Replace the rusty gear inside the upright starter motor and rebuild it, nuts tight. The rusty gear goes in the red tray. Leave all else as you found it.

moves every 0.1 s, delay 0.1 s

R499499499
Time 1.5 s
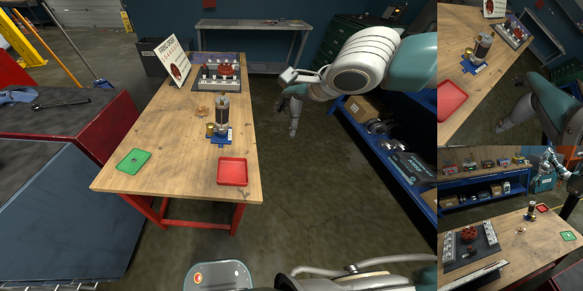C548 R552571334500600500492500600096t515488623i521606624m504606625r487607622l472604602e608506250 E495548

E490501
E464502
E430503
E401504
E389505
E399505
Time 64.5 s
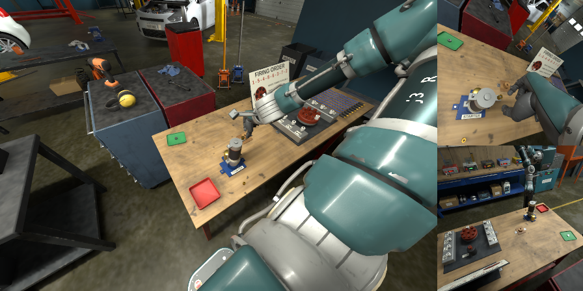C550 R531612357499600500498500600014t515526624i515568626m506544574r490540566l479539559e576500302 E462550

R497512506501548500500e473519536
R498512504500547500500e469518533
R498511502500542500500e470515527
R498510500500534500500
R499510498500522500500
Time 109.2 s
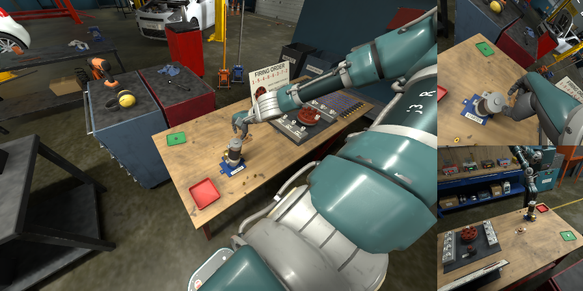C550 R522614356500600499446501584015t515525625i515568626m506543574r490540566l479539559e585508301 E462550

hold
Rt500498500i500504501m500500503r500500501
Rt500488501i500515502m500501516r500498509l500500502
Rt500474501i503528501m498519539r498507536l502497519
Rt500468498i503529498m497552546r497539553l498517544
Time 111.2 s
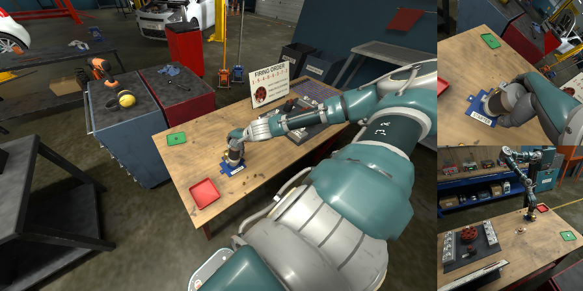C550 R520638355500600500445500584076t515501624i521591625m504592625r487592622l473594607e594537308 E462550

hold
hold
Rt500505500i500494500m500495500r500495500l500496501
Rt500510500i500489500m500490500r500490500l500491502
Rt500512500i500487500m500488500r500488500l500490501
Rt500512500i500487500m500488500r500488500l500487500
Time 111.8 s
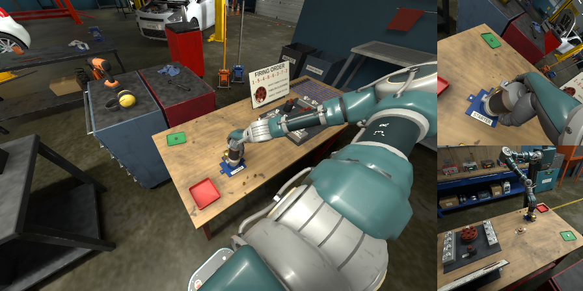C550 R520638355500600500445500584058t515510624i521583625m504583625r487584622l473585609e594539308 E462550

Rt500511500i500501500m500490500r500494500l500490500
Rt501513499i500493500m500498500l500498500
Rt503532493i499483497m500494498
Rt505547484i499472494m500488496
R499499499
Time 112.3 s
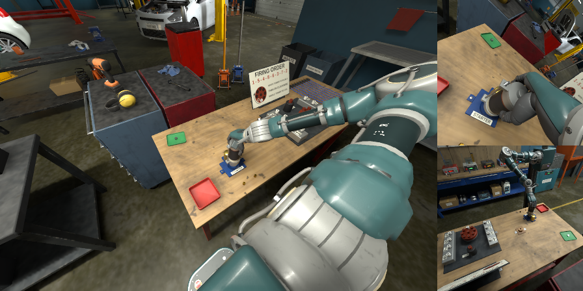C550 R520638355500600500445500584053t515514624i521582625m504581626r487577622l473579609e594538308 E462550

R499496499t505547483i499468493m501483496r500497500l500497500
R499493499r500496500l500496500
R499491499
R499488499
R499485498
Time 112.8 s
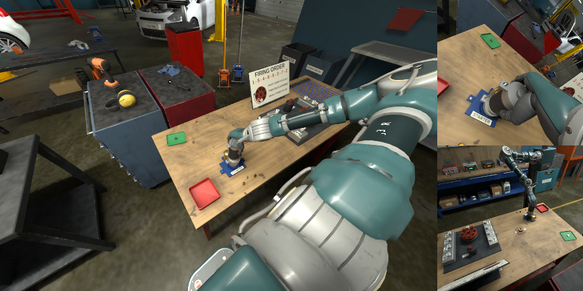C550 R520637355500600500445500584051t515515625i521582626m504581625r487574622l473576609e594537308 E462550

R499481498
R499480498
R499478499
R499472498
R499464498e486459491
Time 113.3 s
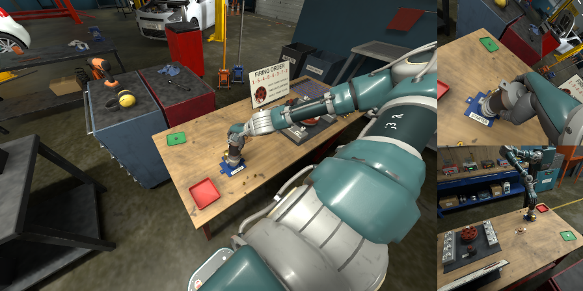C550 R520628355500600500445500584051t516516625i521583626m504582625r487574622l473576609e592529306 E462550

R498457498e482451487
R498456498e477448485
R498458498501499501500e474450482
R499466498e474458484
R499481498t503546482e482476492
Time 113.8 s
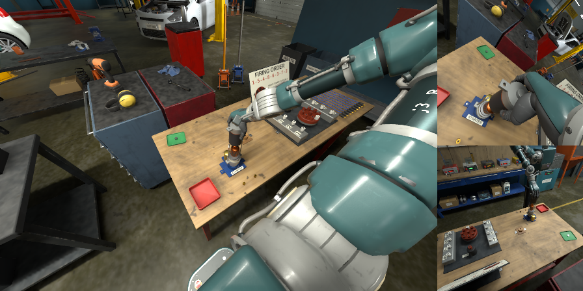C550 R520609355500600500445499583051t516516625i521583626m504582625r487574622l473576609e584506300 E462550

R500493498
hold
hold
hold
hold
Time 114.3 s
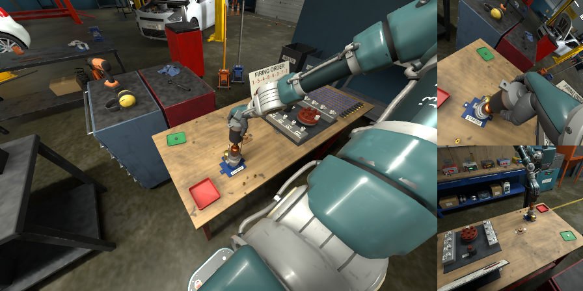C550 R520607355499600500445499583051t514516624i521583626m504582626r487574622l473576609e580500297 E462550

hold
hold
hold
R509492504500504500500
R520487510500508500500
R533487520501511500500
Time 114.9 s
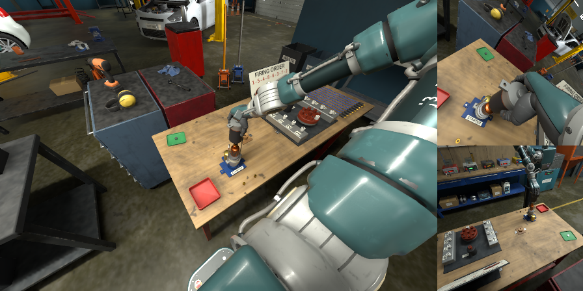C550 R521606356499600500446500584051t514516624i521583626m504582626r487574622l473576609e580499297 E462550

R541495525500513500500
R547504529500514500500
R547511529500515500500
R545518527501515500500
R544523526501515500500
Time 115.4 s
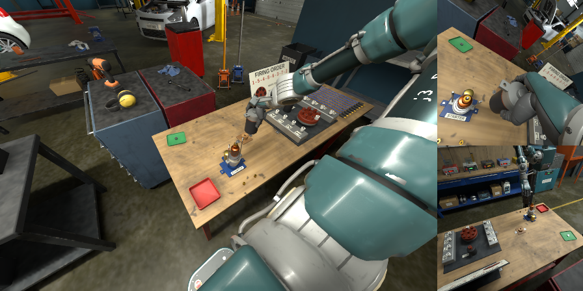C550 R541606368499600499466500594051t514516624i521583626m504582626r487574622l473576609e577496296 E462550

R540530523500515500500
R537535521500515500500
R531541518500514500500
R528545515501515500500e524556513
R522549511500515499500
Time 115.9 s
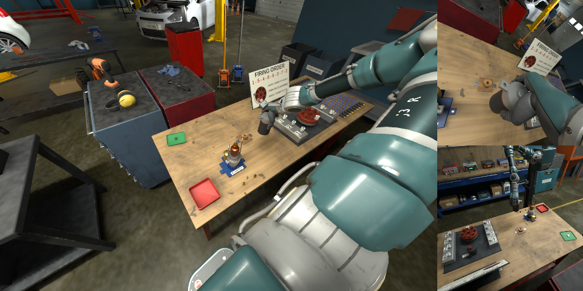C550 R560623381499600499491501600051t514516624i521583626m504582626r487574622l473576609e588515302 E462550

R517551509500515500500
R511552506500514500500
R508551503501514500500t506546483i499467492m501482495
R504545500501511499500
R502536499501507500500
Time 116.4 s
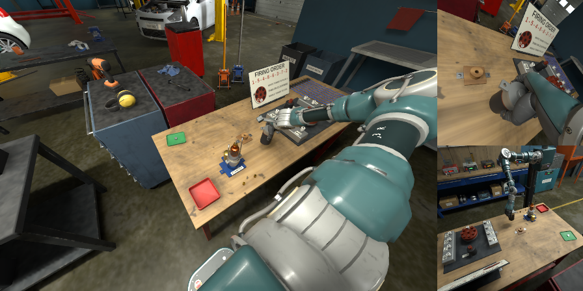C550 R568650385499600499515501599051t514516624i521583626m504582626r487574622l473576609e595544307 E462550

R500525498500503500500
R500516498
R499509498
R500506498
R500504498
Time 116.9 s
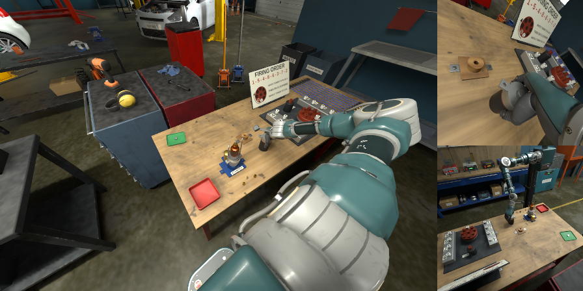C550 R568663386499600499522501598051t516516624i521583626m504582625r487574622l473576609e596557308 E462550

R500504498
hold
hold
R499502499t502536489i499475495m500487497
Rt500513498i500491499m500495499
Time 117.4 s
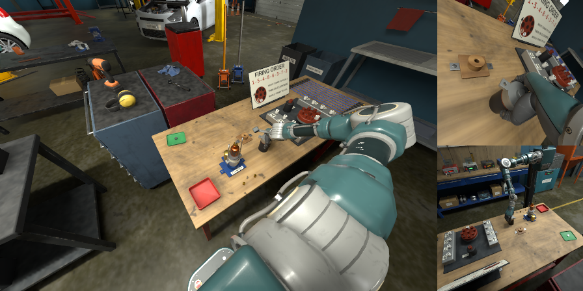C550 R569665386499600499522501598051t516516624i521582626m504581625r487574622l473576609e596559308 E462550

R500502498t500499500i500501500m500501500r500501500l500501500
Ri500502500r500502500l500502500
Rt500499500i500502500m500502500r500503500l500503500
Rt500499500i500502500m500503500r500503500l500503500
Rt500495499i500505500m500506500r500507500l500507500
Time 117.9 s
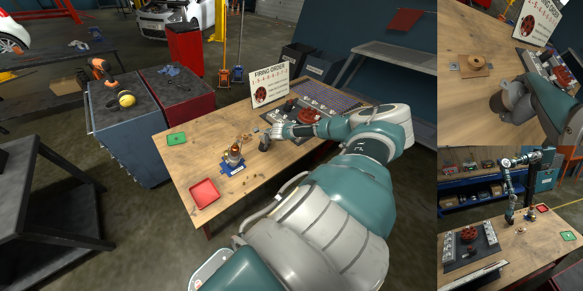C550 R569666386499600499522501598056t515512624i521585625m504583625r487575622l473577609e596560308 E462550

Rt500487499i500510500m500510500r500513500l500512499
Rt500488500i500511500m500510500r500514500l500513499
Rt500493500i500506500m500506500r500510500
R499497498i500501500m500501500
R499489498t500501500i500497500m500497500l500501500
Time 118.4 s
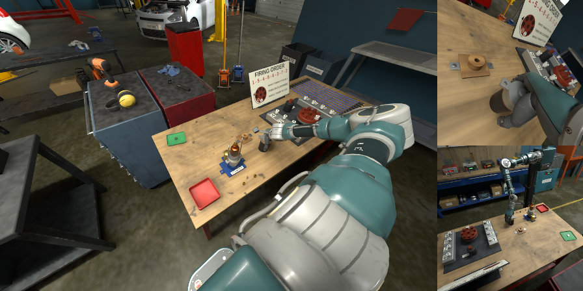C550 R569666386499600499522501598080t515500624i521596626m504595625r487591622l472592608e595560308 E462550

R499480498i500496500l500501500
R500474499
R499471498i500498500
R498463498501499500500
R496456497501496500500
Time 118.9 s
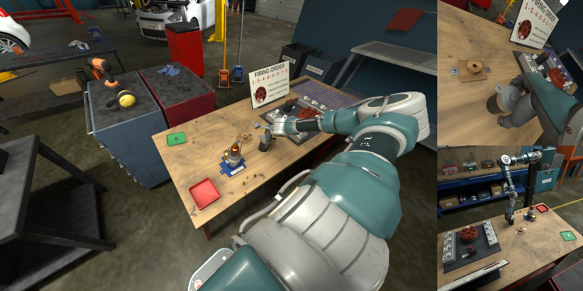C550 R568657386499600499522501598076t515501624i521592626m504592625r487592622l472593608e596552308 E462550

R487452491500490500500t500501500
R477453483499484499500
R467458476500481499500
R460466472500480500500
R456473470500480500500
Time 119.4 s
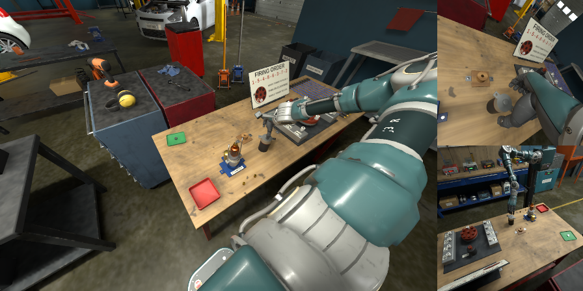C550 R561635381500600500503500600075t515502624i521592626m504592625r487592622l472593608e594530304 E462550

R454477469499481500500
R453481468499481500500e492480497
R452483468499481500500e491483499
R452485468500480500500e491487501
R453487468500481500500
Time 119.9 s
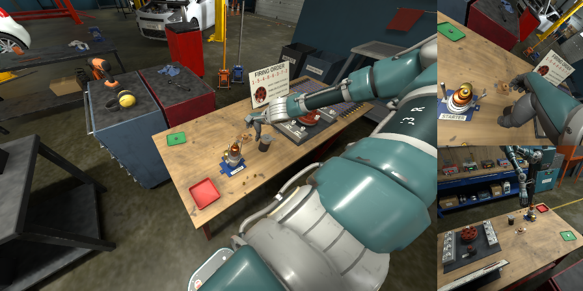C550 R538623367500600499470501595075t515502624i521592626m504592625r487592622l472593608e592518301 E462550

R459490472500483500500
R467493477500487500500
R481496486500492500500
R492498493
hold
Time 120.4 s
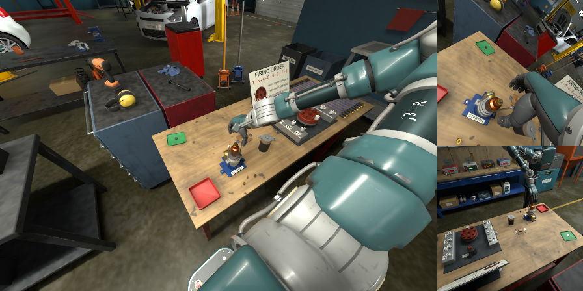C550 R521618355501600500447500585075t515502624i521592626m504592625r487592622l472593608e589516303 E462550

hold
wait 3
R500499500
hold
hold
hold
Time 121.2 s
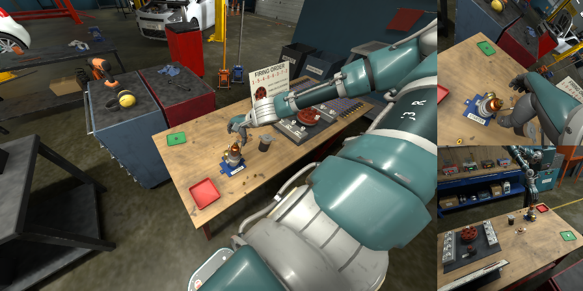C550 R520618355501600500446500584075t515502624i521592626m504592625r487592622l472593608e588516303 E462550

R500512499t500506500i500496500m500495500r500495500l500495501
R500525499
R500536499i500496500m500495500
R500537499t500506500m500499500r500498500
R500533498t501518499i500491500m500496499
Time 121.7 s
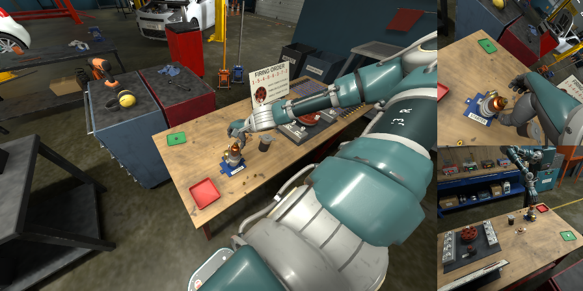C550 R520626355500600500446500584065t515507624i521588625m504587625r487588622l473585610e592525306 E462550

R500526498t500504500i500498500m500499500r500499500
R500519498t500495500l499504499
R500515498
R500508499l499504499
R500503499l499503499
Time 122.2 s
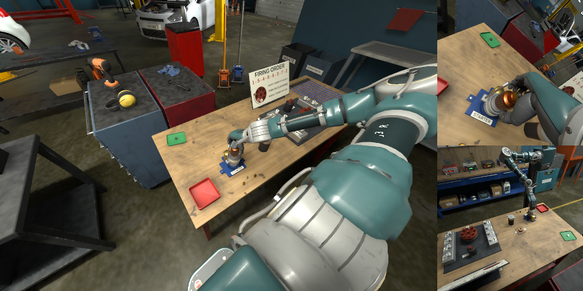C550 R520639355500600500446500584060t515510624i521585626m504585625r487586622l473587610e595540308 E462550

hold
hold
hold
Rt500507500i500495500m500494500r500495500l500498499
Rt500512500i500489500m500489500r500489500l500492499
Rt500513500i500488500m500488500r500488500l500491499
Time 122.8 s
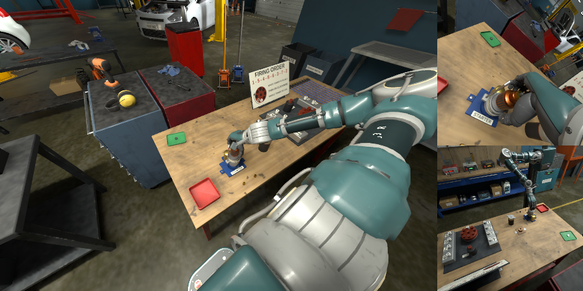C550 R520640355500600500446500584060t515509624i521584626m504585625r487585622l472587610e595541308 E462550

Rt500511500i500488500m500488500r500488500l500490500
Rt500509500i500492500m500489500r500488500l500488500
Rt500507499i500495499m500499499r500495500l500493500
Rt502529491i499485496m501495497
Rt505547479i499475491m501490495
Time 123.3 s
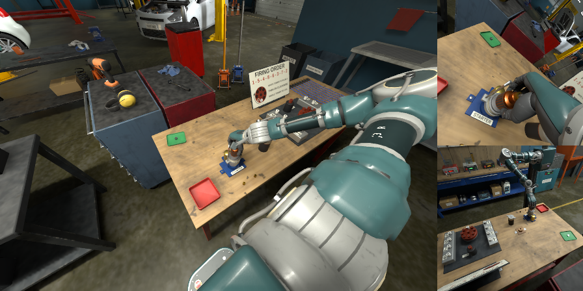C550 R520640355500600500446500584038t515519625i521573626m503571626r487567622l472570609e595541308 E462550

Rt506549476i499471490m501486495
R500499499t506549475i499466488m501482494r500499500l500499500e502503498
Rt506547476i499464488m501481494r500497500l500497500e505505496
R500499499500501501500
R500499499e503506497
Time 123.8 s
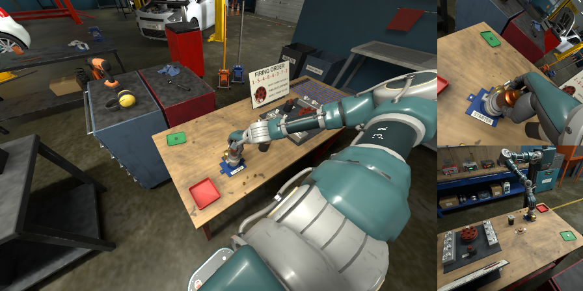C550 R520640355500600500446500584035t515524624i523575626m504573625r487568622l472570609e596542308 E462550

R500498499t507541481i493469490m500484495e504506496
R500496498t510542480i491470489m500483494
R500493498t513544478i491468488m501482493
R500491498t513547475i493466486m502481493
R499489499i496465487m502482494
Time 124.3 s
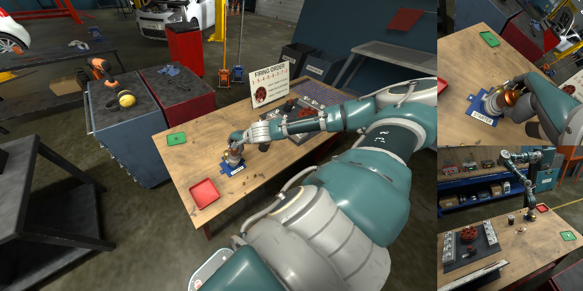C550 R520640355500600500447500585034t513524624i524575626m503572625r487566622l472568609e597544306 E462550

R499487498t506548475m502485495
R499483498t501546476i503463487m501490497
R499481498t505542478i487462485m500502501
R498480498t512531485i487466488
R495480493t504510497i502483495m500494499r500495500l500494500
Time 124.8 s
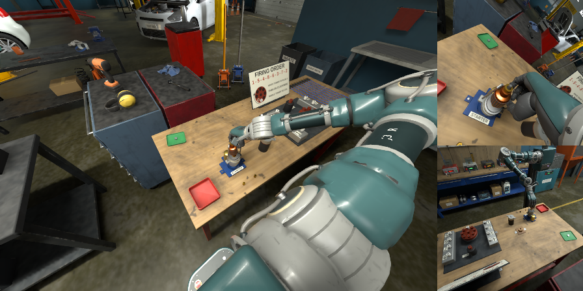C550 R521633356500600501447500585000t514553614i517560622m504559622r487566622l472568609e597539304 E462550

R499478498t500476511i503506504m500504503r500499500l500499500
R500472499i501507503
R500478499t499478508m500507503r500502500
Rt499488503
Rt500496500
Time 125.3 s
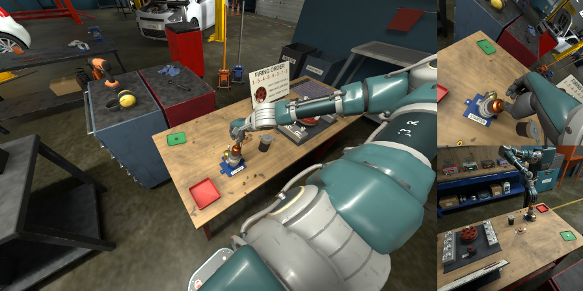C550 R520622356500600500447500585017t515532624i520564625m504564625r487565622l472567609e596529302 E462550

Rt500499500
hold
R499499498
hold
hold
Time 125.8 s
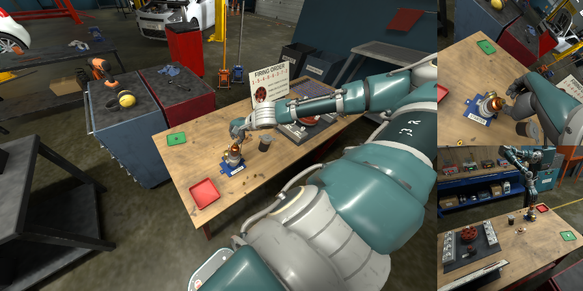C550 R520622355500600500447500585021t515528624i521565625m504565625r487565622l472567609e596529302 E462550

hold
Rt500495500i501505500m500505500r500505500l500505500
Rt500490500i501510500m500511500r500511500l500511500
Rt500485500i500515500m500515500r500513500l501513500
Rt500484500i500516500m500516500r500515500l501514500
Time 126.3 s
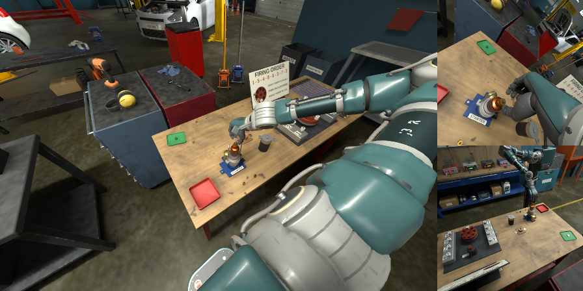C550 R520622355500600500447500585030t515524624i521569625m504569625r487570622l472572609e596529302 E462550

Rr500512500
hold
Rl500503500
Rt500499500
hold
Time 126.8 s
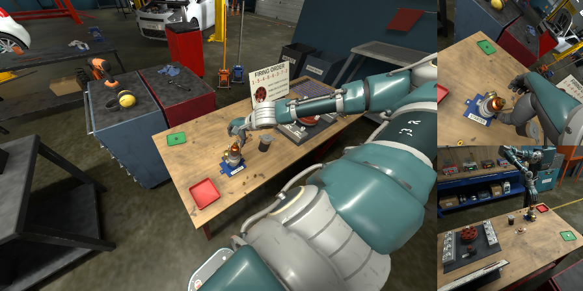C550 R520622355500600500447500585062t515508624i521585625m504585625r487586622l473587609e596529302 E462550

hold
R500504498
R500515499
R500526499
R500532499
R500531499
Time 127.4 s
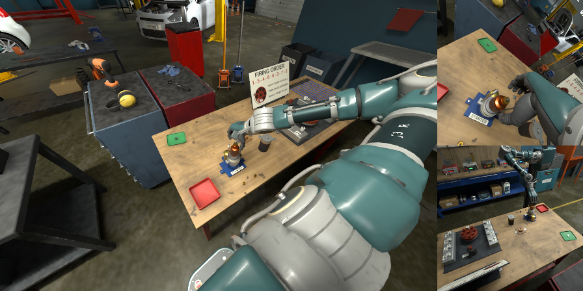C550 R520629355500600500447500585062t515508624i521585625m504585625r487586622l473588609e597534304 E462550

R500526498
R500520498
R500515498
R500510499
R500505498
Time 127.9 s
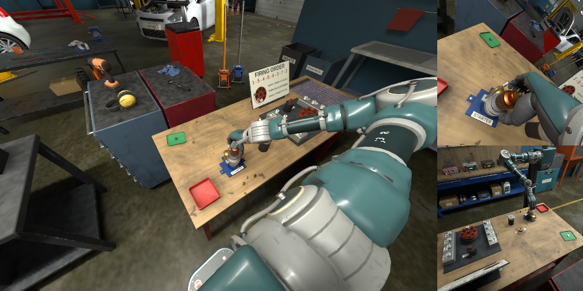C550 R520640355500600500447500585062t515508624i521585625m504585625r487586622l473588609e597544306 E462550

R499501498
hold
hold
Rt500502500i500498500m500498500r500498500l500498500
Rt500508500i500492500m500492500r500493500l500493500
Rt500512500i500488500m500488500r500488500l500489500
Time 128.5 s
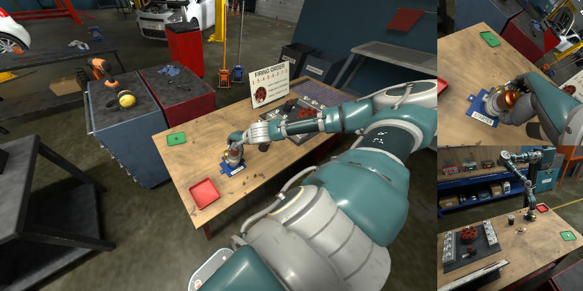C550 R520641355500600500447500585060t515509625i521584625m504584626r487585622l473586609e597546307 E462550

Rt500511500i500488500m500488500r500488500l500489500
Rt500510500i500488500m500487500r500488499l500489500
Ri500501500m500494500r500494499l500490500
Rt501507499i500496499m500498499r500495500l500496500
Rt503532490i499484495m500494496
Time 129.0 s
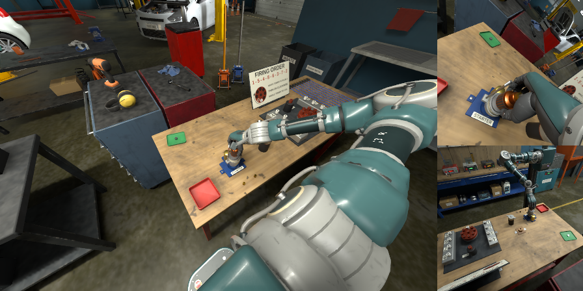C550 R520641355500600500447500585039t515518625i521574626m504571626r487569621l473569609e597546307 E462550

Rt506548478i499472491m500487494
Rt505548477i499471490m501485494
Rt506548476i499467489m501481494r500497500l500497500
R500498499i498465488
R500496499t506548475m501480493
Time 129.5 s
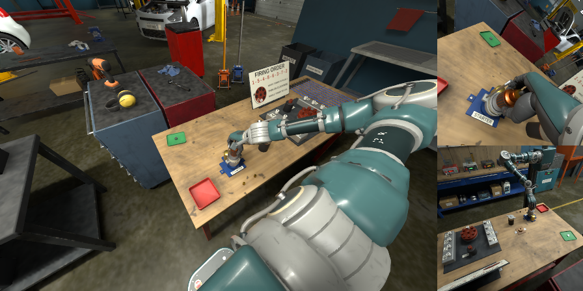C550 R520641355500600500447500585034t515524624i525574626m504572625r487566622l473568610e597546307 E462550

R499494499t508549474i494464487
R499493498t510551471i493463485m501479492
R499492498t510550472
R500493498m502480492
R499493499
